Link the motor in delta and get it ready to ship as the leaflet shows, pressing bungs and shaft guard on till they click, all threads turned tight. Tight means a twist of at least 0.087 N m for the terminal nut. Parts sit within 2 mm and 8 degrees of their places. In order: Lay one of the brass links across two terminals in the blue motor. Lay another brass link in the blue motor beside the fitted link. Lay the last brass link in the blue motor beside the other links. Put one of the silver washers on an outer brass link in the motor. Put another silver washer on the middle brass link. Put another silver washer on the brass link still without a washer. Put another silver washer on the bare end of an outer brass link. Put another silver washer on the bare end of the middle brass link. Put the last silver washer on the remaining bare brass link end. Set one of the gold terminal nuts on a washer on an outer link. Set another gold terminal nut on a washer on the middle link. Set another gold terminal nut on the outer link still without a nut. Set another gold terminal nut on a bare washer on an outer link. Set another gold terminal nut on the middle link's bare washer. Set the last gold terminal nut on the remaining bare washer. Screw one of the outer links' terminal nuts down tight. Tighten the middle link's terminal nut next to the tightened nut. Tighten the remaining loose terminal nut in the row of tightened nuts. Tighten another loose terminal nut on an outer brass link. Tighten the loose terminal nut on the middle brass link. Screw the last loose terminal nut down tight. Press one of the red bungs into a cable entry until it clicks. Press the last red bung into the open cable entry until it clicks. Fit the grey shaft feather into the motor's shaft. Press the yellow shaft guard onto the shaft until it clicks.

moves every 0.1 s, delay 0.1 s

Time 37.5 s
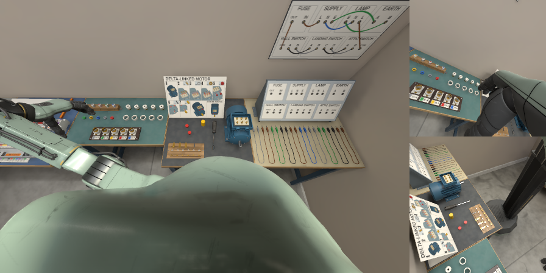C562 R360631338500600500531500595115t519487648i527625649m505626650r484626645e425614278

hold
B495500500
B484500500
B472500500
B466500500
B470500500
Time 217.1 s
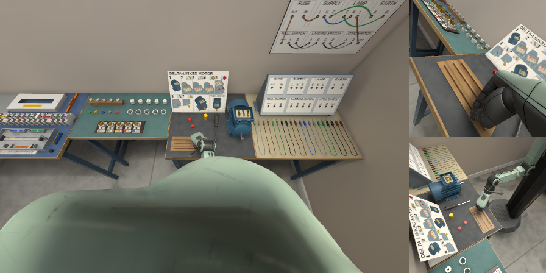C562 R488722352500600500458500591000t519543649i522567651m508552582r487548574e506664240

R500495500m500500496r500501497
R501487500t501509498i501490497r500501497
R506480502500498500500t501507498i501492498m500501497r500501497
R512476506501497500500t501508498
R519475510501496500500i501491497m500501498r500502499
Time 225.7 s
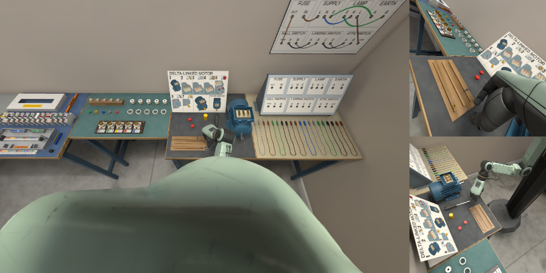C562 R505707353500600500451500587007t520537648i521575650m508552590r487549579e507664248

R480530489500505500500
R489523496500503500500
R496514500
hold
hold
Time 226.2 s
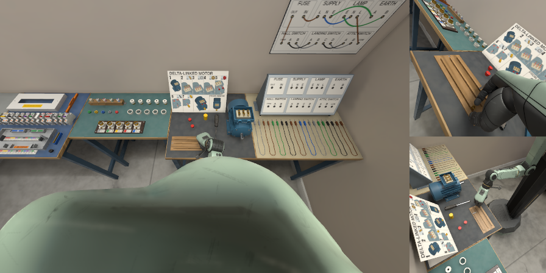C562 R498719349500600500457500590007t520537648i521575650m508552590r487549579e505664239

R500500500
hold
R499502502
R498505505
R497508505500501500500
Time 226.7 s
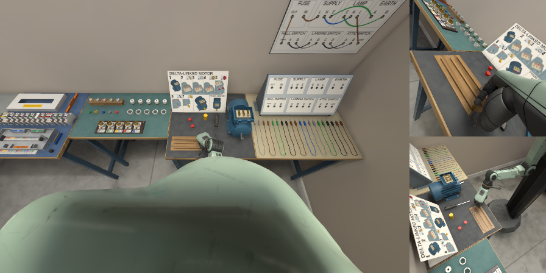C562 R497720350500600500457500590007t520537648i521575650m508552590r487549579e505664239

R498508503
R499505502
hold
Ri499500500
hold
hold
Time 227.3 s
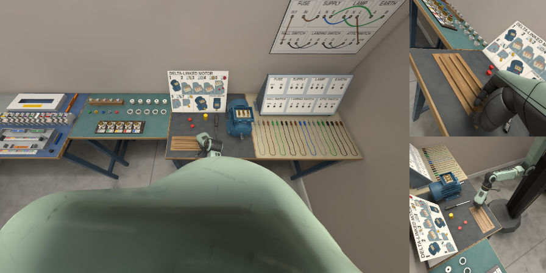C562 R496723351500600500458500591007t520537648i521574650m508552590r487549579e505664241

Rt500503500i500498500
Rt500504500i501496500
hold
Rt500504500i501495500
Ri500496500
Rt499504500i500495500
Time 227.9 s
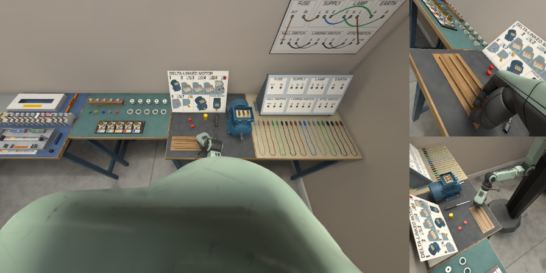C562 R496723352500600500458500591001t520542649i522571650m508552590r487549579e505664241

Rt499499500i500495500
Rt500501499i500498499
Rt501506498i501495498m500500498r500500499
Rt501510497i501492497m500499496r500500496
Rt501511497i502491497
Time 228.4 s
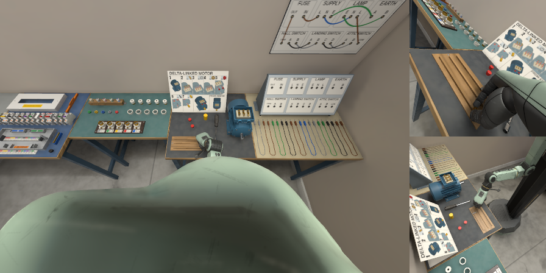C562 R496723351500600500458500591000t520542648i522568650m508553589r487549579e505664241

Ri502491497m500500496r500500496
Rt501509498m500500496r500500497
Rm500500496r500500497
Ri501491497m500500496r500500497
R500497500m500500496r500501497
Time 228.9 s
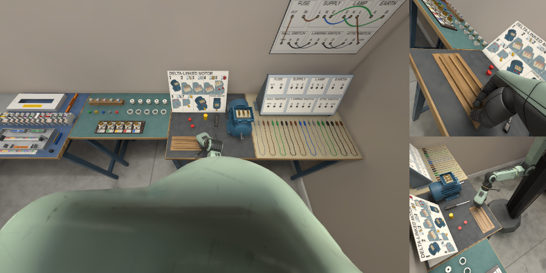C562 R497723351500600500458500591000t520544648i522568650m508552582r487549573e505664241

R500491500
R503484502m500500497r500501497
R508478504501498500500
R515475507501496500500m500501498r500501498
R522475511500495500500
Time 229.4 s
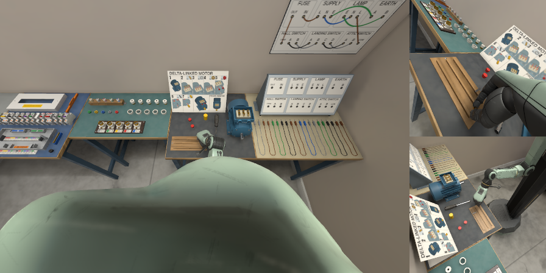C562 R499715353500600501456499590000t520544648i522568650m508552577r487550569e505664242

R525476513500494500500m500502499r499502499
R526476513500494500500
R526476513500494500500
R525476513499494500500
R525476513500494500500
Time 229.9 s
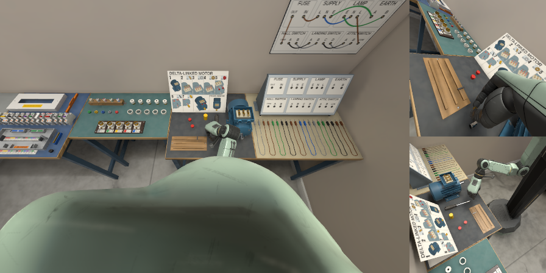C562 R513701359499600502446498584000t520544648i522568650m508554576r486552567e508663254

R525476513500494500500
R526476513500494501500
R526476513500494501500
R525476513500494500500
R525477513500494500500
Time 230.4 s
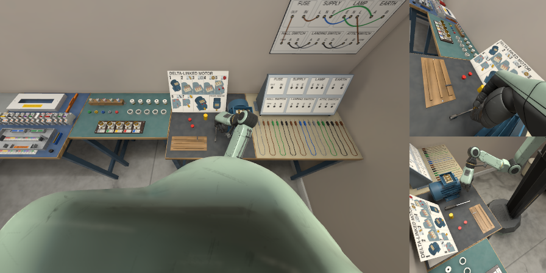C562 R527688366498600502437497577000t520544648i522568650m508554576r486552567e517660270

R526477514500494500500
R527477514500494500500
R527478513500494500500
R528479513500494500500t502509497
R528481514500494500500
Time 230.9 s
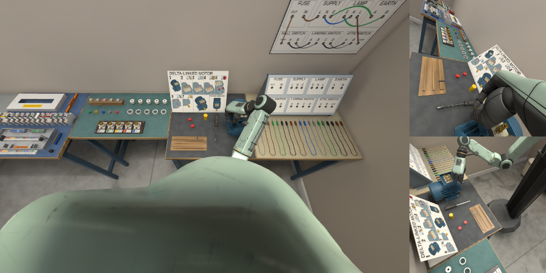C562 R541675374497600502428497569000t520544648i522568650m508554576r486552567e528653285

R529482515500493500500
R530485516501493500500
R532490516501493500500
R532497516501492501500
R531505516501492500500
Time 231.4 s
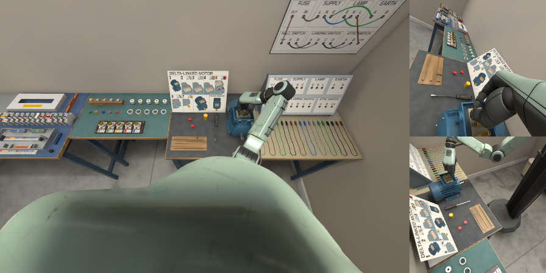C562 R558668382496600503419495559000t520544648i522568650m508554576r486552567e541641299

R528511514500494500500
R522513510500495500500
R514512507501497499500
R505512503
R500509500
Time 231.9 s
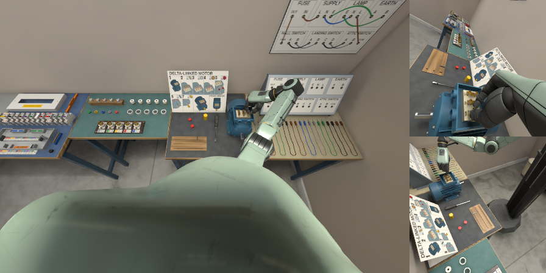C562 R570674388495600502414495550000t520544648i522568650m508554576r486552567e551628307

hold
hold
hold
R500502500
R500503500
hold
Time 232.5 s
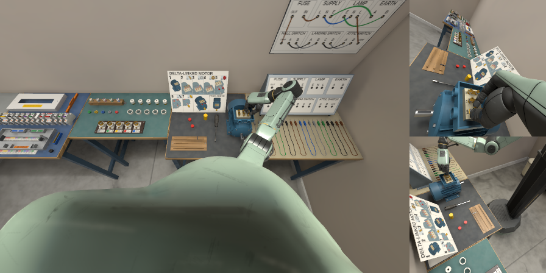C562 R570676388496600503414495550000t520544648i522568650m508554576r486552567e551629307

R500501500
R500501500
hold
hold
R499501500
R500501499
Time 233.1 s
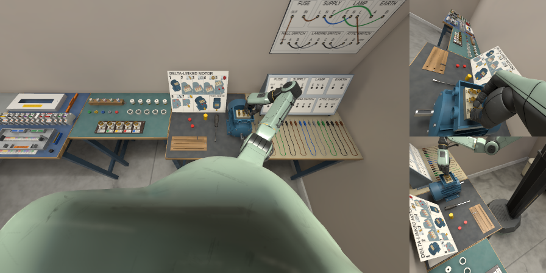C562 R570677388496600503414495551000t520544648i522568650m508554576r486552567e551629307

hold
hold
R500501500
R500502501
R500502501
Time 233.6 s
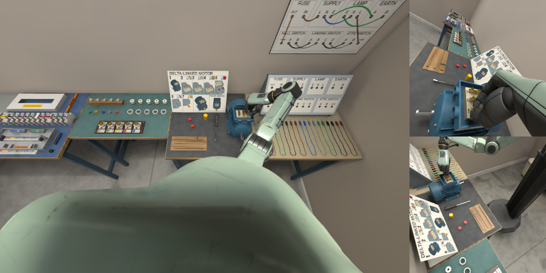C562 R570677388496600503414495551000t520544648i522568650m508554576r486552567e551629307

R500501500
hold
R500500500
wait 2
Rt501507498i501493498
Rt500502499i500498499
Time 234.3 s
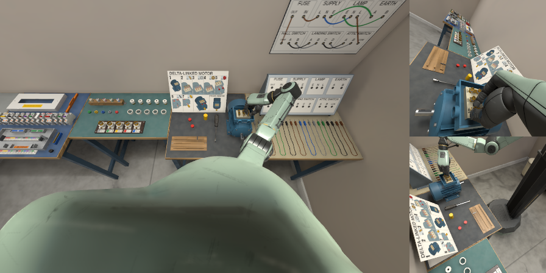C562 R570678388496600503414495551000t520544648i522568650m508554576r486552567e551629307

Rt500499500i500501500
hold
Rt500499500i500501500
Rt500499500
Rt500497500i499503500
hold
Rt500499500i500503500m500500501r500499501
Ri500502500m500498504r500498505
Rt500499500m500496507r501497508
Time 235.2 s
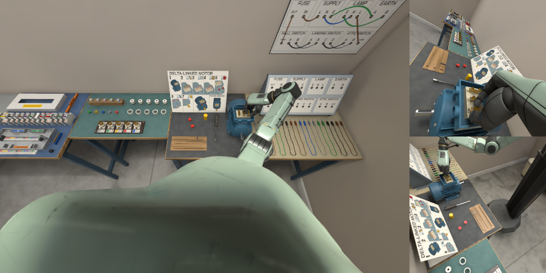C562 R570678388496600503414495551005t520539648i521572650m509554576r486552568e551629307

Rm499500506r501497508
Rm500500504r500499506
Rm500500503r500500504
Rm500500503
R500499500r500500502
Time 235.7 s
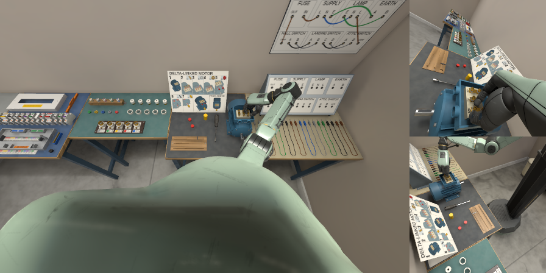C562 R570678388496600503414495551005t520539648i521574650m508552585r486548578e551629307

R500494500m500500503
R500488500m500500503
R500486500
R499488500m500501502
R499493500
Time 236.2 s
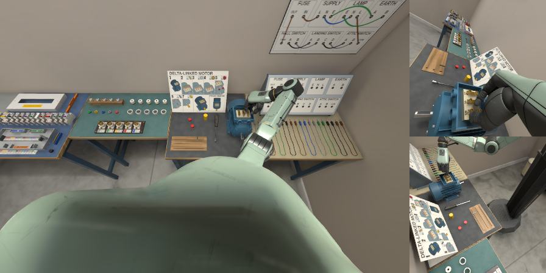C562 R570673388496600503414495551005t520539648i521574650m508552589r486548580e551629307

R500498500
hold
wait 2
Rt499495502i499508502
Rt499479504i498524503
Rt499462502i498539501
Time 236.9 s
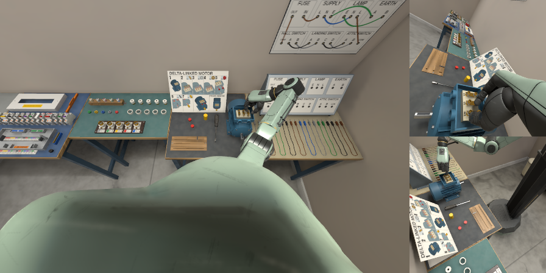C562 R570672388496600503414495551011t519535650i521578652m508553590r486548580e551628307

Rt500457497i499541496
Rt501468495
Ri501513496
hold
hold
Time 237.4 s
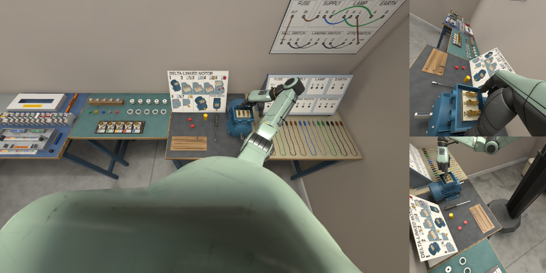C562 R570672388496600503414495551080t520487648i520621650m508553590r486548580e551628307

Ri500504499
hold
hold
hold
Rt500507502i500498501
R499500500t500510501i500494501
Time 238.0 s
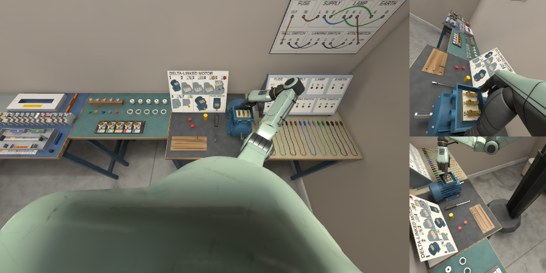C562 R570672388496600503414495551082t520487647i520624649m508553590r486548580e551628307

R498500501500501500500t500513501i500491501
Rt500511500i500490500
R499501501500501500500t499510500i499490500
R499501501t499510500i499490500
R499500500500501500500t500509497i500490498
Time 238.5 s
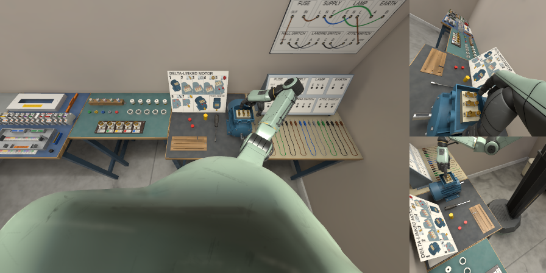C562 R569672389496600503415495552057t519505649i519609650m508553590r486548580e551629307

R499500500t500510490i500489492
R498501500499501500500t501510485i501490487
R498501501499501500500t501508486i502491484
R499501501500501500500t502506489i502491488
Rt502507494i502491494
